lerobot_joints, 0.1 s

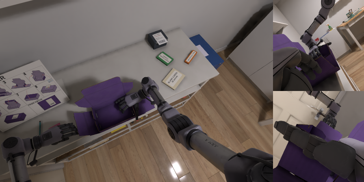R joints 26 1 51 65 -87 -98, 471 -79 818, -8 46 -88, 3 89 46, 21, tips 113 48 64, 24 81 126, 5 85 124, -14 83 121, -41 110 97. L joints 15 25 73 89 -94 -93, 444 266 891, 2 -46 -89, -3 89 -46, 60, tips 15 -12 124, 24 -90 126, 5 -85 125, -14 -85 122, -36 -86 110. Torso joints 651. Base. Camera 215 -26 1662, 38 -18 -91, -42 -91 0
{"right_j1.pos": 25.8, "right_j2.pos": 1.1, "right_j3.pos": 50.8, "right_j4.pos": 65.5, "right_j5.pos": -87.4, "right_j6.pos": -98.3, "right_grip.pos": 21, "right_thumb_x.pos": 112.9, "right_thumb_y.pos": 47.5, "right_thumb_z.pos": 64.2, "right_index_x.pos": 23.6, "right_index_y.pos": 80.9, "right_index_z.pos": 125.6, "right_middle_x.pos": 5.0, "right_middle_y.pos": 85.3, "right_middle_z.pos": 123.5, "right_ring_x.pos": -14.0, "right_ring_y.pos": 82.8, "right_ring_z.pos": 121.4, "right_little_x.pos": -41.5, "right_little_y.pos": 109.8, "right_little_z.pos": 97.1, "left_j1.pos": 15.2, "left_j2.pos": 25.5, "left_j3.pos": 72.8, "left_j4.pos": 88.8, "left_j5.pos": -94.5, "left_j6.pos": -92.6, "left_grip.pos": 63, "left_thumb_x.pos": 14.9, "left_thumb_y.pos": -12.2, "left_thumb_z.pos": 124.4, "left_index_x.pos": 24.4, "left_index_y.pos": -89.5, "left_index_z.pos": 125.6, "left_middle_x.pos": 5.0, "left_middle_y.pos": -85.2, "left_middle_z.pos": 125.3, "left_ring_x.pos": -14.2, "left_ring_y.pos": -84.7, "left_ring_z.pos": 121.6, "left_little_x.pos": -36.3, "left_little_y.pos": -86.3, "left_little_z.pos": 109.9, "t1.pos": 651.1, "forward.pos": 0.0, "left.pos": 0.0, "turn_left.pos": 0.0}

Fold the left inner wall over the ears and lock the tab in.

{"right_j1.pos": 27.0, "right_j2.pos": 0.9, "right_j3.pos": 47.3, "right_j4.pos": 65.1, "right_j5.pos": -87.4, "right_j6.pos": -98.3, "right_grip.pos": 18, "right_thumb_x.pos": 112.2, "right_thumb_y.pos": 48.9, "right_thumb_z.pos": 64.8, "right_index_x.pos": 23.5, "right_index_y.pos": 78.8, "right_index_z.pos": 125.9, "right_middle_x.pos": 5.0, "right_middle_y.pos": 83.3, "right_middle_z.pos": 123.5, "right_ring_x.pos": -13.8, "right_ring_y.pos": 79.8, "right_ring_z.pos": 121.6, "right_little_x.pos": -41.6, "right_little_y.pos": 109.5, "right_little_z.pos": 97.3, "left_j1.pos": 17.4, "left_j2.pos": 23.1, "left_j3.pos": 70.0, "left_j4.pos": 87.2, "left_j5.pos": -95.5, "left_j6.pos": -93.6, "left_grip.pos": 51, "left_thumb_x.pos": 14.9, "left_thumb_y.pos": -15.2, "left_thumb_z.pos": 124.4, "left_index_x.pos": 23.4, "left_index_y.pos": -80.0, "left_index_z.pos": 125.6, "left_middle_x.pos": 5.0, "left_middle_y.pos": -77.4, "left_middle_z.pos": 125.3, "left_ring_x.pos": -13.5, "left_ring_y.pos": -77.0, "left_ring_z.pos": 121.6, "left_little_x.pos": -34.8, "left_little_y.pos": -78.9, "left_little_z.pos": 109.3, "t1.pos": 650.4, "forward.pos": 0.2, "left.pos": 0.0, "turn_left.pos": 0.0}
